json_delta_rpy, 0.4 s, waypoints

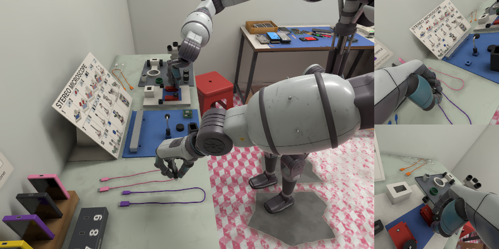R 605 -327 861, 0 -1 -100, 16 -99 1, 21, tips 19 36 153, 33 79 154, 8 78 155. L 778 271 913, 0 0 -100, -78 63 0, 5, tips 21 -44 152, 34 -67 154, 9 -71 153. Base. Camera 882 694 1478, -24 -72 -65, -95 32 -1

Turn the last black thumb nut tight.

{"right": {"position": {"x": -0.1, "y": -0.7, "z": 0.1}, "rotation": {"roll": 0.1, "pitch": 0.1, "yaw": 48.2}, "grip": 0.26, "thumb": {"thumb_x": 0.8, "thumb_y": -4.5, "thumb_z": 0.0}, "index": {"index_x": 0.0, "index_y": 4.6, "index_z": 0.0}, "middle": {"middle_x": 1.0, "middle_y": 6.3, "middle_z": -0.1}}, "left": {"position": {"x": -0.1, "y": 0.1, "z": -0.1}, "grip": 0.00, "thumb": {"thumb_x": 3.4, "thumb_y": -24.2, "thumb_z": -9.8}, "index": {"index_x": -3.6, "index_y": 14.0, "index_z": -6.0}, "middle": {"middle_x": -0.7, "middle_y": 11.9, "middle_z": -6.0}}, "base": {"forward": -0.1, "left": 0.0, "turn_left": 0.0}}
